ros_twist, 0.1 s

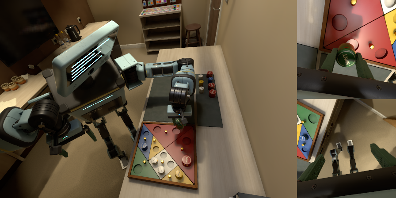R 413 -128 274, 0 0 -100, 0 -100 0, 110. L 470 323 115, 0 0 -100, -60 -80 0, 42. Base. Camera 829 62 767, -67 23 -70, 48 86 -17

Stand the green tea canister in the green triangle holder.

right_twist: {linear: {x: 0.000, y: 0.000, z: 0.000}, angular: {x: 0.00, y: 0.00, z: 0.00}}
right_gripper: {position: 0.110}
left_twist: {linear: {x: 0.040, y: -0.234, z: 0.000}, angular: {x: 0.00, y: 0.00, z: 0.00}}
left_gripper: {position: 0.034}
cmd_vel: {linear: {x: 0.000, y: 0.000}, angular: {z: 0.00}}
